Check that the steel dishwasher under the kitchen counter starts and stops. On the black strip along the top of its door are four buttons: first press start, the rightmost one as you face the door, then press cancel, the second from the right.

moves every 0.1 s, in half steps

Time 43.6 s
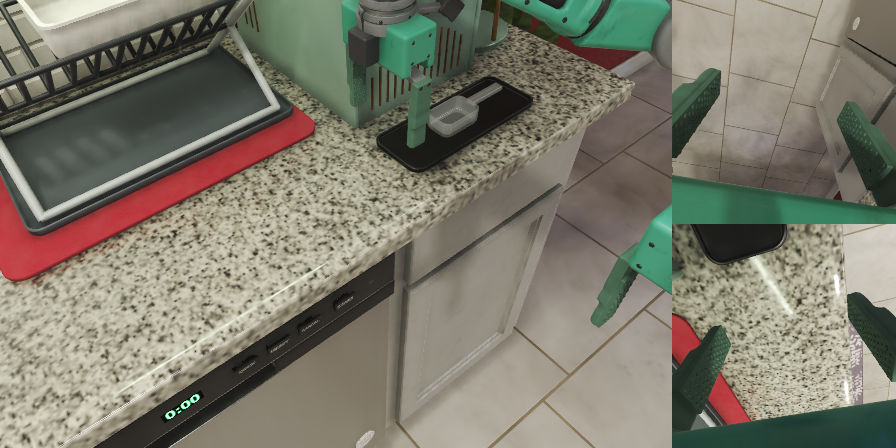C548 R509610394500600500560500420104e596583402 L562609306500600500440500580104e652575309

R500500500500500500460
R504502493503496500460
R507508480510488498460
R514514464515478498500
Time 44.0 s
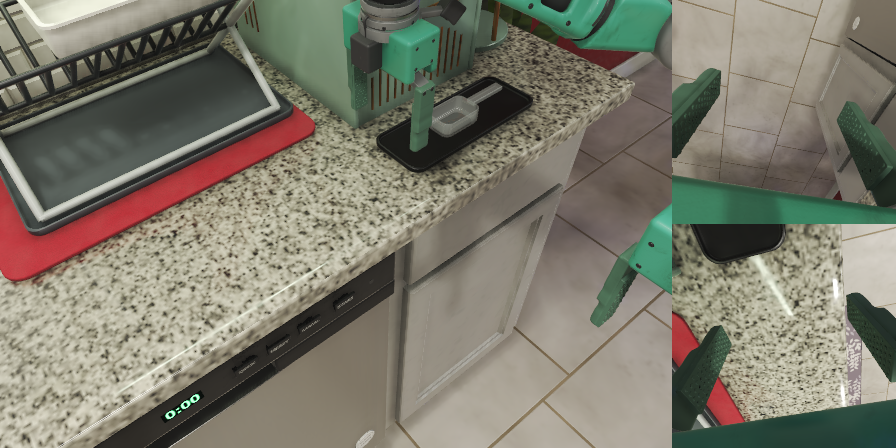C548 R510611392501600504564503423100e597582402 L562609306500600500440500580104e652575309

R516520452522470496500
R517522445525464496460
R515524444527464497460e503504484
R514526445527464497460e500508482
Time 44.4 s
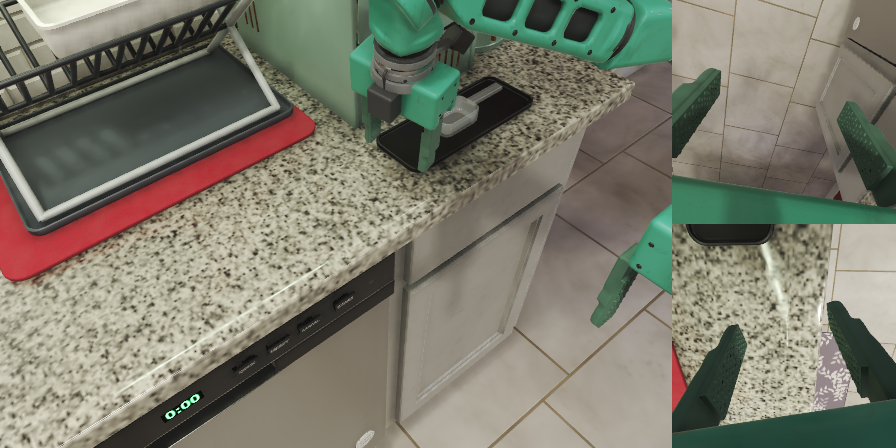C548 R513615382500598520579512440066e598582399 L562609306500600500440500580104e652575309

R513528447527464497460
R510530447525464496460
R507532444525464496460
R504536447525464496460
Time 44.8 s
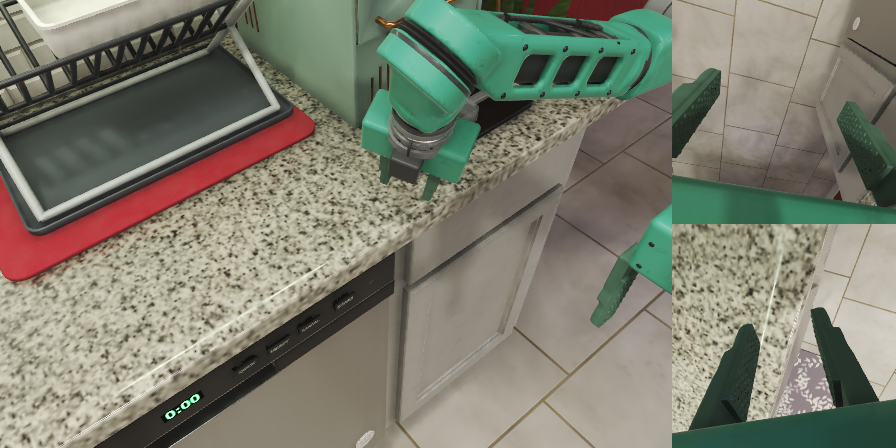C548 R515621372496593536591518464040e597583395 L562609306500600500440500580104e652575309

R501536448525464496460
R499540451525464496465
R494542452527464497500e491506474
R492546455525464499500e491506474
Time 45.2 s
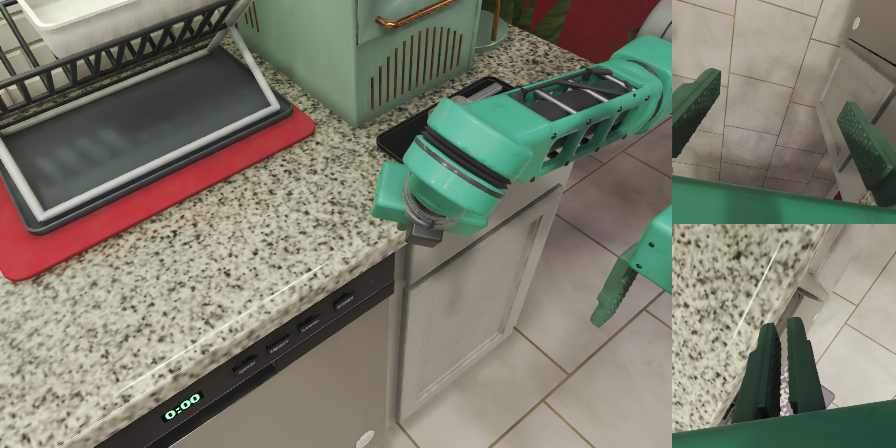C548 R514628362488586550597520489004e595585390 L562609306500600500440500580104e652575309

R489548458524464497500e493508472
R486550461524464497500
R481552464525464496500
R478554467527464497500
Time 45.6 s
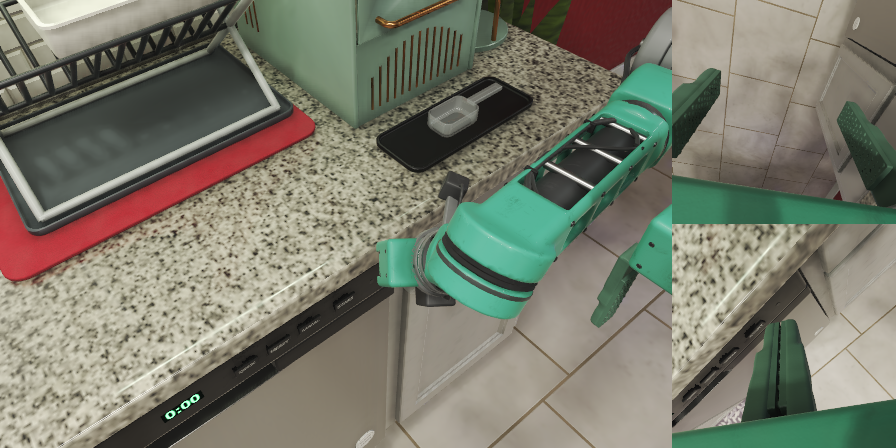C548 R511638355477577560597516516000e593587384 L562609306500600500440500580104e652575309

R474556472527464497500
R470558476524462497500
R466558481524462497500
R465558485524464497500
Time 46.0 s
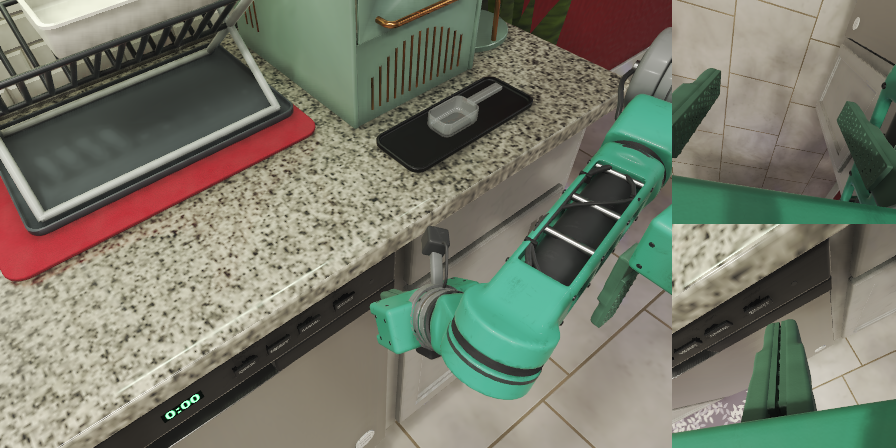C548 R506649351464567565591509541000e591590379 L562609306500600500440500580104e652575309

R464558489527464497500
R467550492522468496500
R471542496518474498500
R480524498510482501500
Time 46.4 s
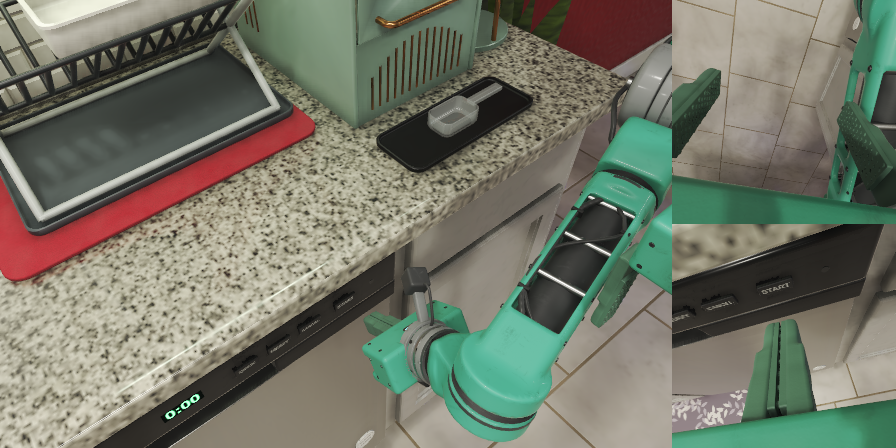C548 R500658349453558566582500558000e589593376 L562609306500600500440500580104e652575309

R490514499
R497502500500496500500
hold
hold
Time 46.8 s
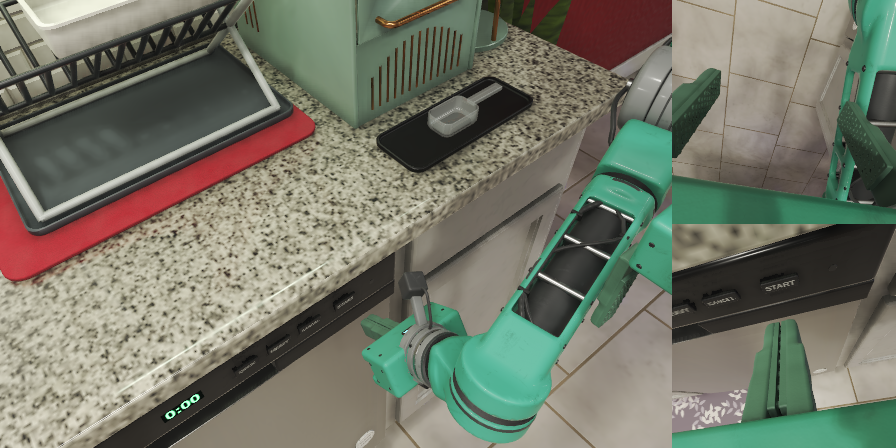C548 R499659349451558565580500560000e589594376 L562609306500600500440500580104e652575309

R488508516
R478518531
R471524541
R474522538
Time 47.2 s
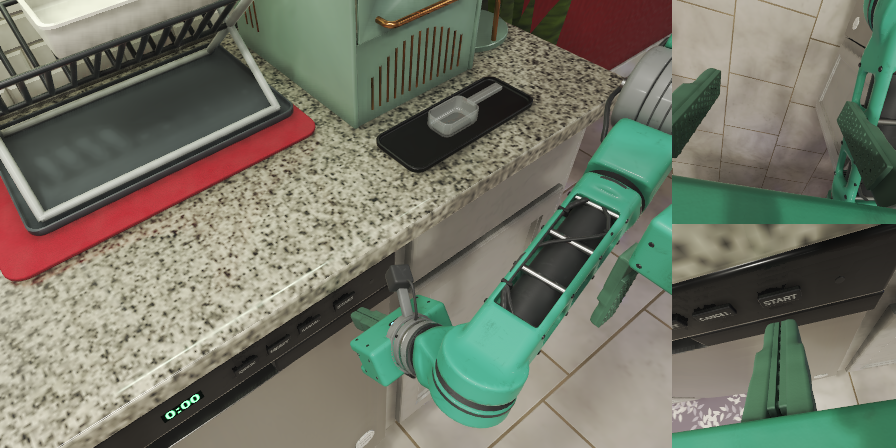C548 R495662355451558566580500560000e588595378 L562609306500600500440500580104e652575309

R478516531
R482510527
R484504521
R487502518
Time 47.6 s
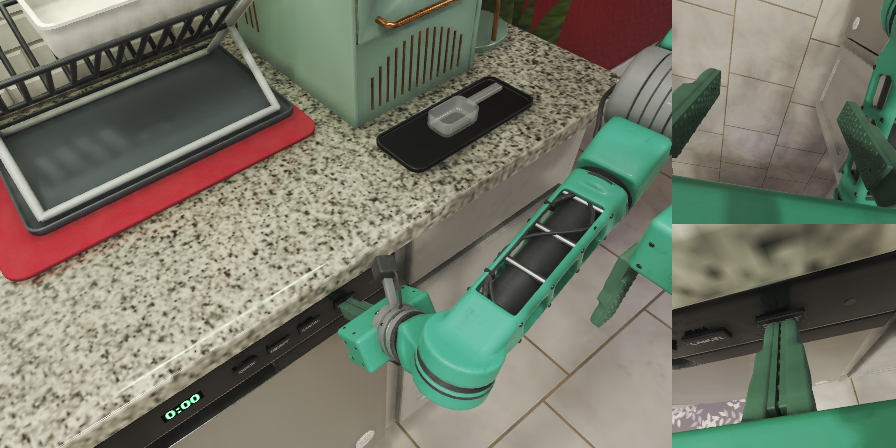C548 R492664359451558565580500560000e587596379 L562609306500600500440500580104e652575309

hold
R493500507
hold
hold
R505500491
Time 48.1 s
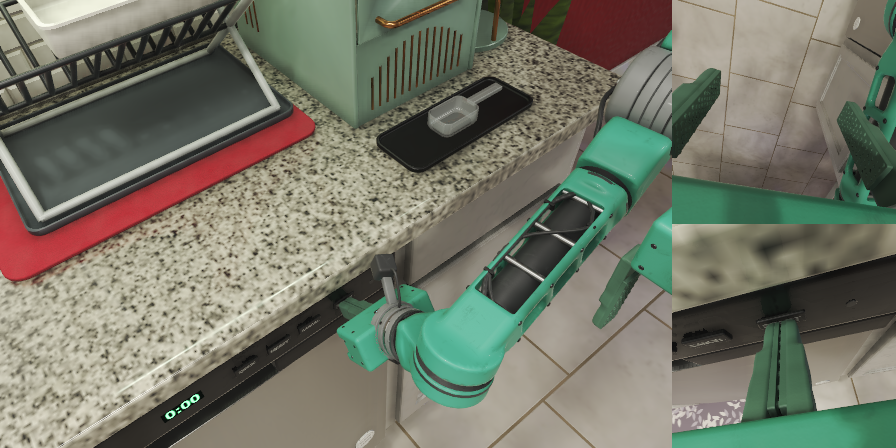C548 R492664359451558565580500560000e587596380 L562609305500600500440500580104e652575309

R513500477
R510500458
R498500448
R474500448
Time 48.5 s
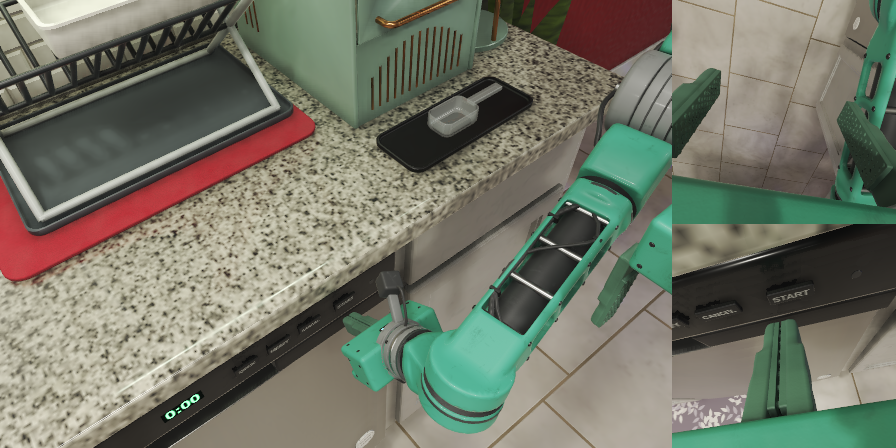C548 R493664352451557566580500560000e586595376 L562609306500600500440500580104e652575309

R452500455
R443500473
R446498492
R461500508
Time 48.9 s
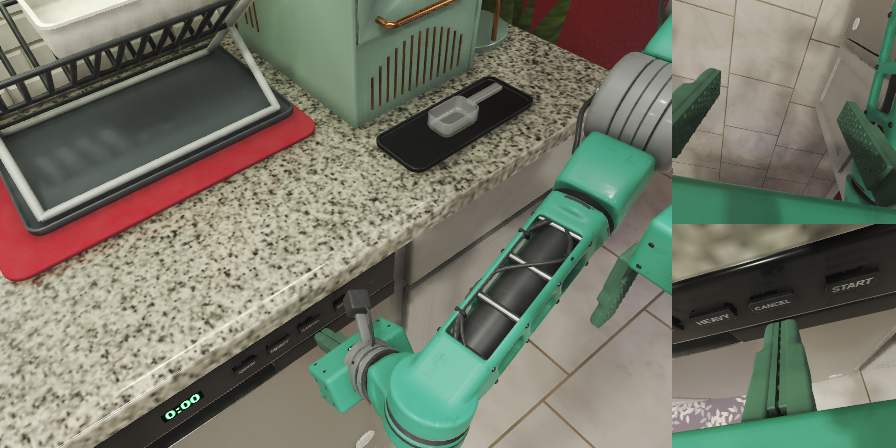C548 R482663348451557566580500560000e576590367 L562609306500600500440500580104e652575309

R473502519
R484502521
R487500518
R492500512
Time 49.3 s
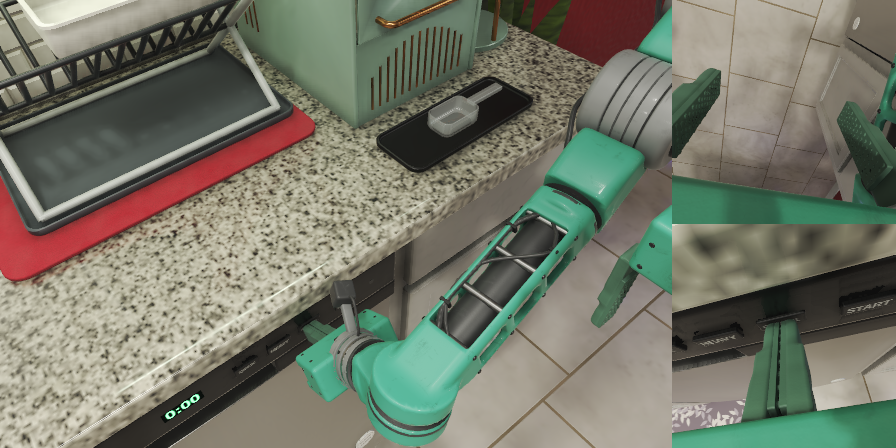C548 R480664350451558565580500560000e574590368 L562609306500600500440500580104e652575309

hold
hold
hold
R506500490
R518500476
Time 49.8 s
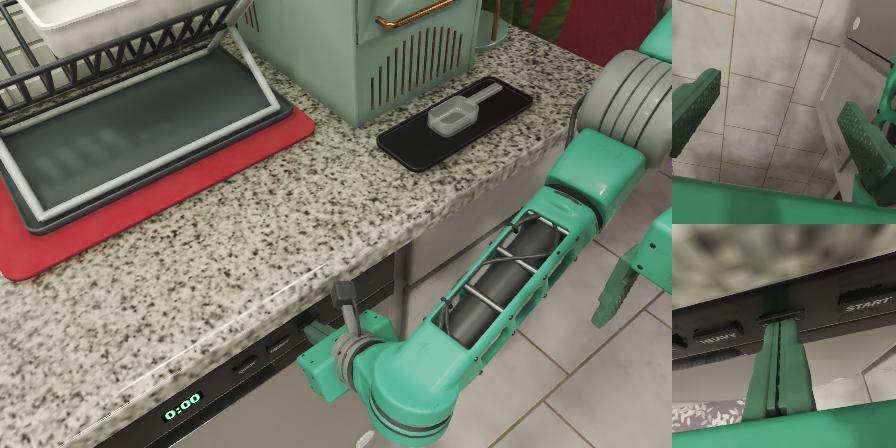C548 R480664350451558565580500560000e574590368 L562609305500600500440500580104e652575309

R520500475
hold
Re507530504
hold
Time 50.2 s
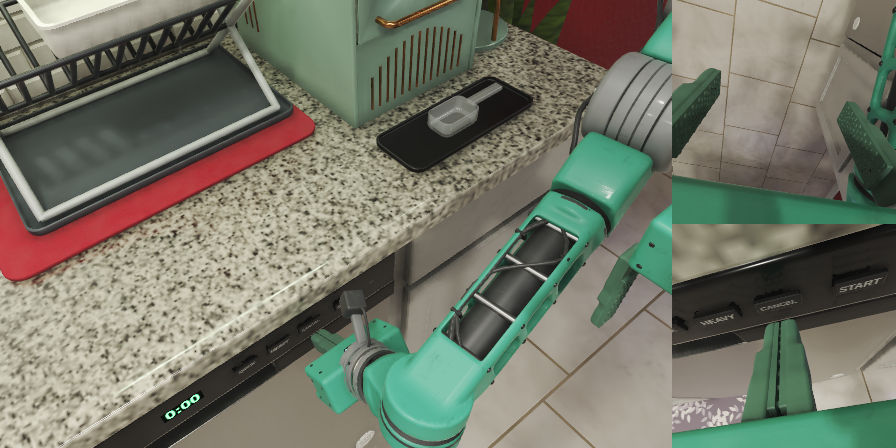C548 R482664347451558565580500560000e575590367 L562609306500600500440500580104e652575309

hold
Re508540509
Re508540509
R501500499500500500540
R520498483500500500540
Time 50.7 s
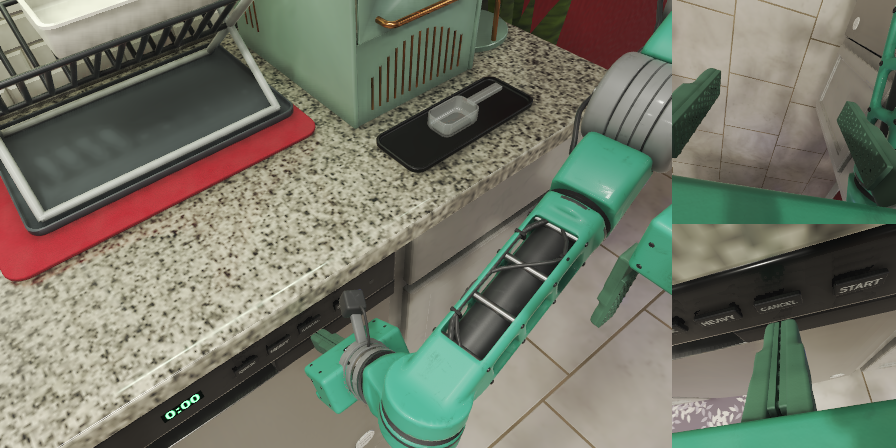C548 R482664347451558565580500560000e575590367 L562609306500600500440500580104e652575309

R548494465500500500540
R578486454500500500540
R597480458500500500540
R607476470500500500540
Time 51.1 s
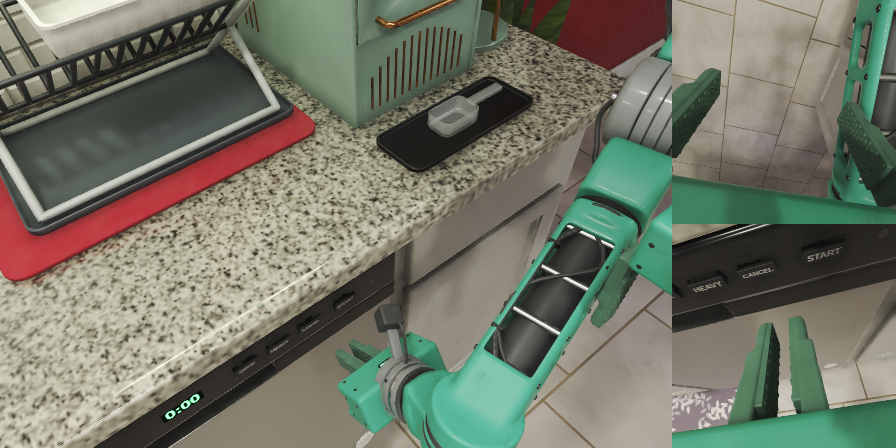C548 R494661340451558565580500560015e582591367 L562609306500600500440500580104e652575309

R609474482500502500540
R596474489500502500540
R572474489500500500540
R539480492501500501540
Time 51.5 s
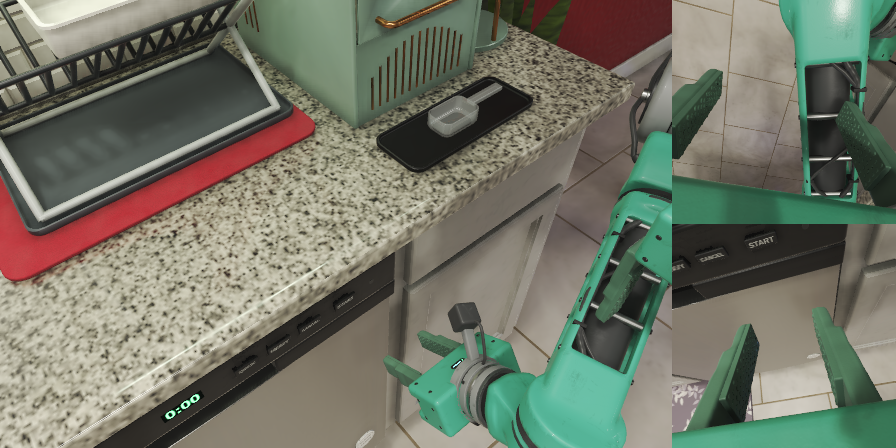C548 R513658338451558565580500560051e593594373 L562607306499600501441499581101e652574309

R517488493500500500540
R503492494500502500540
R498496496500502500535
Re505550510
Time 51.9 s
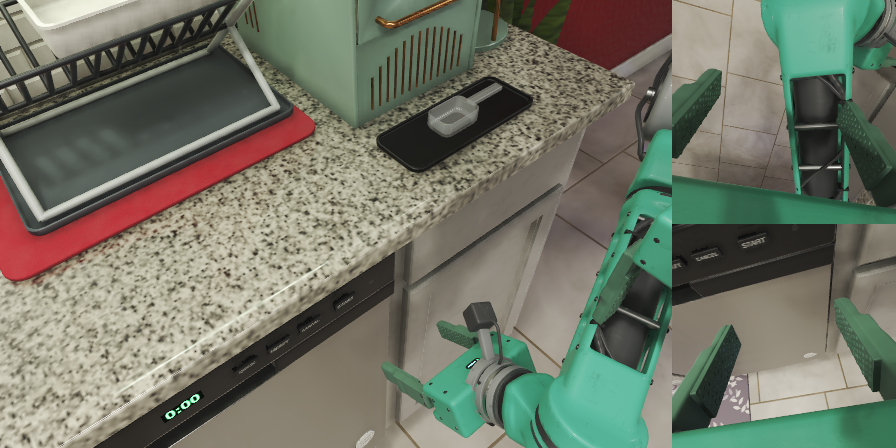C548 R515657337451557566580499560087e594594373 L562607305499600501440499580103e652574308

hold
hold
hold
hold
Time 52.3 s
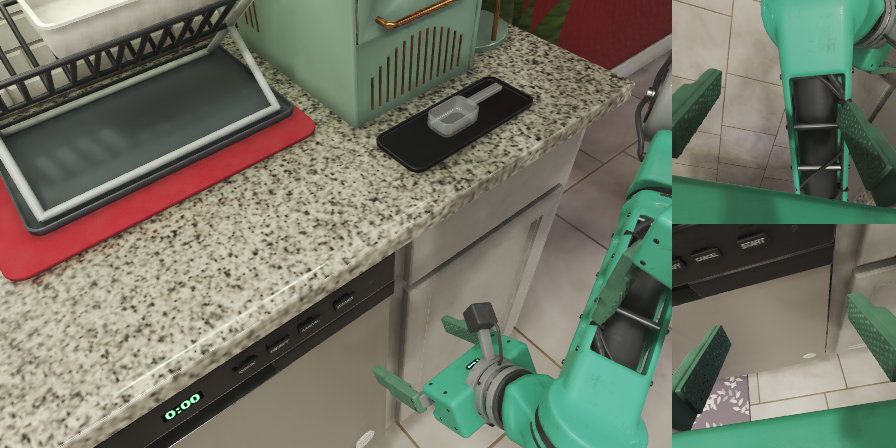C548 R515657337451557566580499560104e594594373 L562607305499600501439499580103e652575309

hold
hold
hold
hold
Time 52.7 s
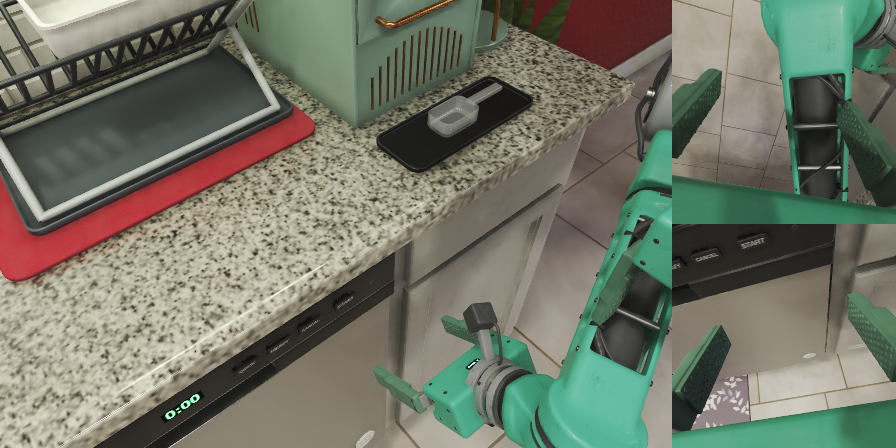C548 R515657337451557566580499560104e594594373 L562607305499600501439499580103e652575309

hold
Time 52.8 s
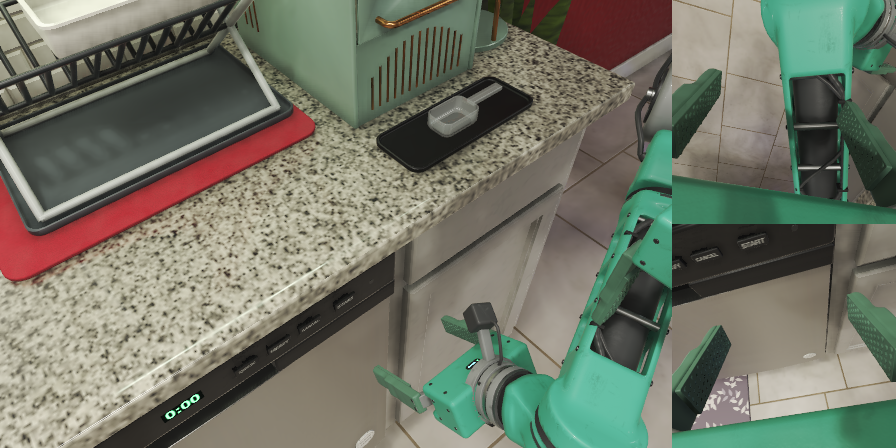C548 R515657337451557566580499560104e594594373 L562607305499600501439499580103e652575309

hold
hold
hold
hold
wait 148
done
